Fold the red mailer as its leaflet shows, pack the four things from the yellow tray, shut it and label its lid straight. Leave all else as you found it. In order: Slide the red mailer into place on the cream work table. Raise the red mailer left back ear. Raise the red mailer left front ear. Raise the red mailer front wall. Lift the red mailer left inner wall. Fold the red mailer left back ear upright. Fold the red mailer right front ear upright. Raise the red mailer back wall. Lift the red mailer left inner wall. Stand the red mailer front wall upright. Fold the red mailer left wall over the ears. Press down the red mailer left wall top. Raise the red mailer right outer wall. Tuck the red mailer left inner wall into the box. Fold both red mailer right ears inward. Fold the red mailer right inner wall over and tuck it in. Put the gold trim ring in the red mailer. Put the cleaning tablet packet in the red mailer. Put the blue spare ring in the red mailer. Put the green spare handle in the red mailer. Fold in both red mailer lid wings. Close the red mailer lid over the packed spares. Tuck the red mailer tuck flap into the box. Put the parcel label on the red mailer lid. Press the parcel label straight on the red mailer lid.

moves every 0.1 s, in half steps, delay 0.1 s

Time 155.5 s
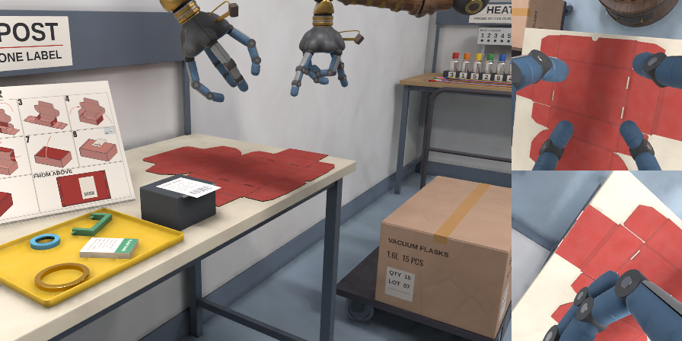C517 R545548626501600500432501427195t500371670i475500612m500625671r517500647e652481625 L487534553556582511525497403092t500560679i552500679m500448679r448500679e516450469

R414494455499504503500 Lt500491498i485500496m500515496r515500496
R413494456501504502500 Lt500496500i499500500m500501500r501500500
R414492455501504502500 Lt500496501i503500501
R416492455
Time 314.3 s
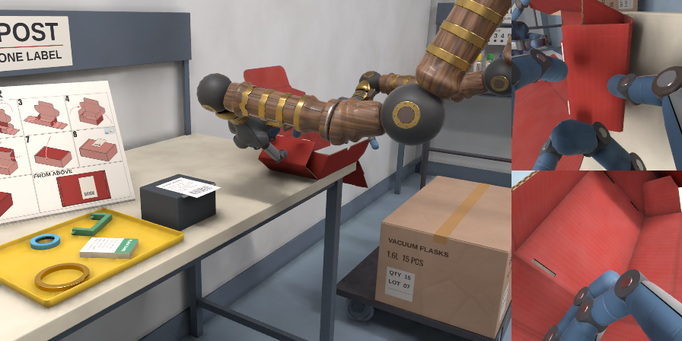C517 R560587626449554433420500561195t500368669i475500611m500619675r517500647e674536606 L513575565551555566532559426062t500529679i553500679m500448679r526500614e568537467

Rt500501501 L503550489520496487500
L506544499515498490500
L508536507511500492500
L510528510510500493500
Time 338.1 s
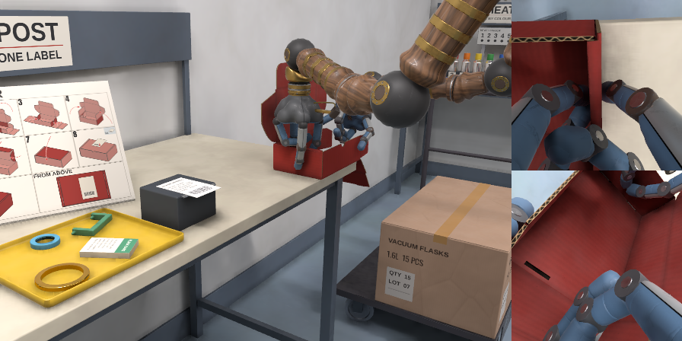C517 R559587626448553433421500561153t500408680i475500611m500581680r517500647e674536605 L527590581500600500513500401011t500516683i515497680m502485680r528500606e567534486

L502512492t500500499
L502516492500498500500t500496498i487502493m496512493r496500513
L502520492t500490495r496499513
L502522492
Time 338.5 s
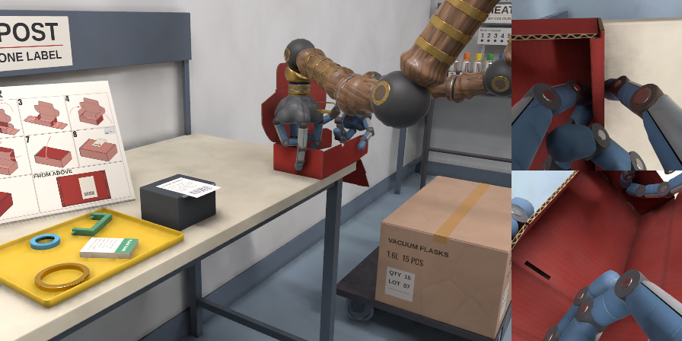C517 R559587626448553433421500561153t500408680i475500611m500581680r517500647e674536605 L527590581500600500514500401012t500519683i514499680m502487679r528501607e567534486

L502526492t500488494r497499507
L501528493t500484492r496499513
L501530493t500480490r496498513
L501532493t500477488r496498513
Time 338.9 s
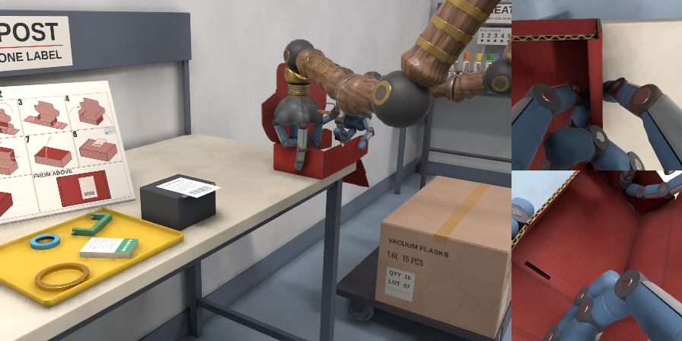C517 R559587626448553433421499561153t500408681i475500611m500581680r517500647e674536606 L527591581501600501513500401010t500516682i514498680m502486679r528500604e567534486

Lt500477488
L502532495t500477488
Lr496500513
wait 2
L503534496
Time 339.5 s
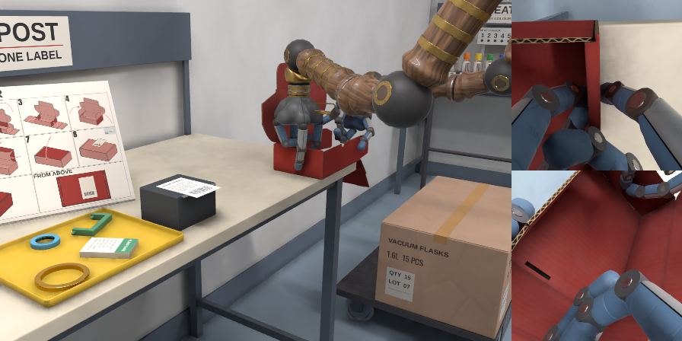C517 R560587626448553433421499561153t500409681i475500611m499582680r517500647e674535606 L527591581500600500513500401009t500513683i514496680m502484680r528499604e568534485

L503538496
L503540496
L503542496
L503544496
L503544496
L503544496
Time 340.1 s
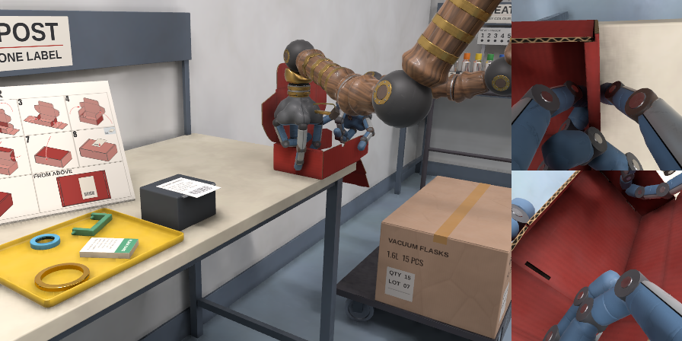C517 R560587626448553433421499561153t500409681i475500611m499582680r517500647e674535606 L527591581501600500513500401009t500513682i515496680m503485680r528499602e567534486

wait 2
Rt500486497m502506498
Rt500482496m502509497
Rt500482495m503509497
Rt500496499m501503499
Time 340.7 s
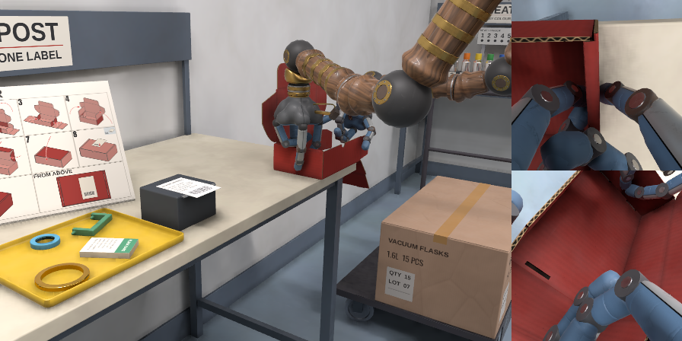C517 R560587626448553433421500561174t500394678i475500611m501587678r517500647e674535606 L527591581500600500513500401008t500513682i515496680m503485680r528499602e567534486

Rt500508502m499497501
Rt500513503
Rt500511502m499496501
Rt500507501
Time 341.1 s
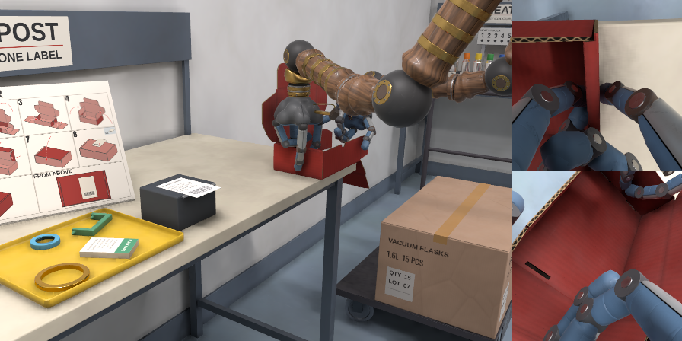C517 R560587626448553433421500561166t500401679i475500611m500587678r517500647e674535606 L527591581500600500513500401008t500513682i515496680m503485680r528499602e567534486

Rt500504500
hold
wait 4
R495502498
hold
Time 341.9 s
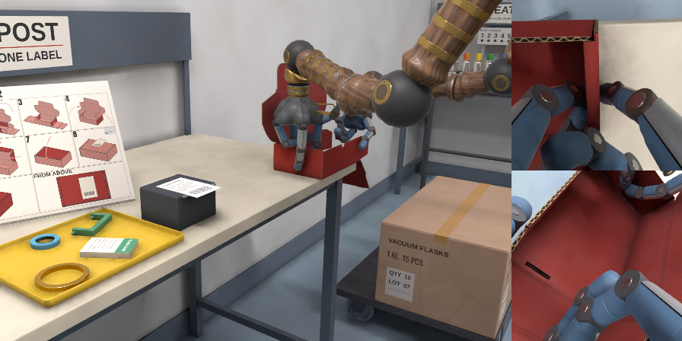C517 R560587626448553433421500561159t500406679i475500611m500585678r517500647e674535606 L527591581500600500513500401008t500513682i515496680m503485680r528499602e567534486

hold
hold
L503530496
R499500498 L503518496
R501500497t500499500 L503510496
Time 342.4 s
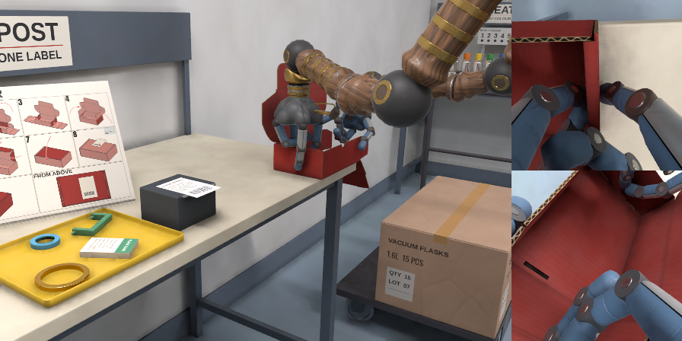C517 R559587626448553433421500561160t500406679i475500611m500585678r517500647e674535606 L527591581501600500513500401009t500513682i515496680m503485680r528499602e567534486

Rt500496500 L503504496
Rt500496500 L503504496
Rt500501500
Rm499498501
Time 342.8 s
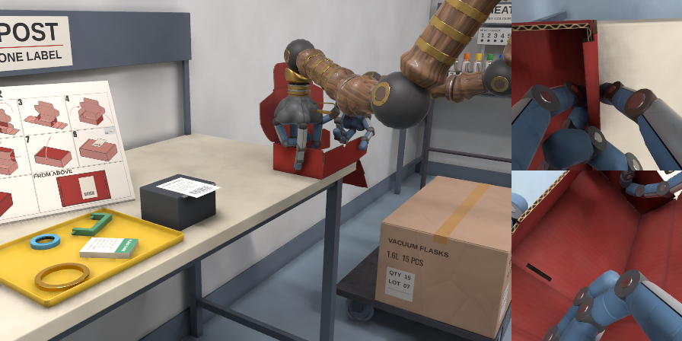C517 R559587627448553433421500561165t500402679i475500611m500586678r517500647e674536606 L527591581500600500513500401009t500513683i515495680m503484680r528499604e568534486

Rm499496502
Rt500501500m499494502 L503504496
Rt500499500m499491501
R503500496t500497500m499489500
R503500494t500496500m500490500
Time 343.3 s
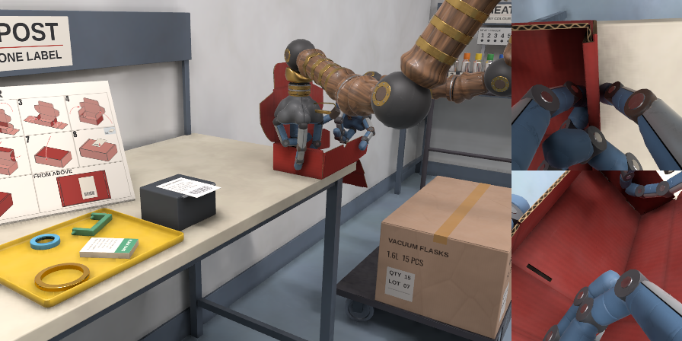C517 R559587627448553433421499561163t500404679i475500611m500586680r517500647e674536605 L527591581500600500513500401009t500513683i515495680m503484680r528499604e568534485

hold
Lt500500499r497502512
Lt500503500r496503513
Lt500505501r496504513
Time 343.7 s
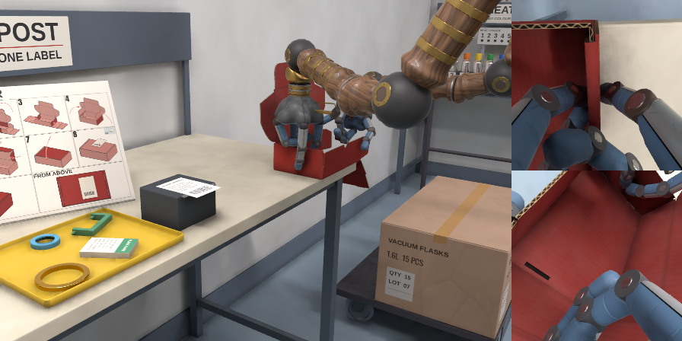C517 R560587626448553434421499561165t500399678i475500611m499583679r517500647e675536605 L527591581500600500513500401010t500514683i515496680m503484680r528499605e568534485

Rt500493499m501503499 Lt500502500i486502493r496503513
R502498499m501505499 Lt500497498i486501492m496510494r496501513
Rt500493499m501506499 Lt500491496i487500492r496499513
Rt500498500m500503500
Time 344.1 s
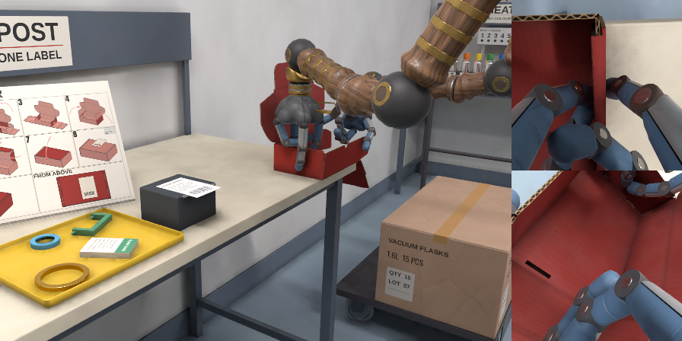C517 R560587626448553433421500561173t500393678i475500611m501585679r517500647e675536605 L527590581500600500513500401013t500521684i513499679m501488679r528502606e568534486

Rt500501500m499499500
Rt500506501m499497500 Lt500486494r497497511
Rt500507501 Lt500483492r496495513
Rm500496501 Lt500480490
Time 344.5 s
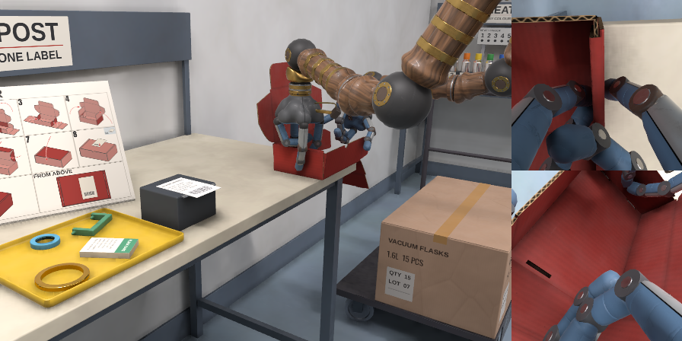C517 R560587626448553433421500561175t500393678i475500611m500588678r517500647e675536605 L528590581499600500513500401012t500519684i513498679m501487679r528501606e568534485

Rm500494501 Lt500479490i488503493r496495513
Rt500499500m500492502 Lt500478489
Rt500496500m500490502 Lr496498513
Rt500495500m500488502
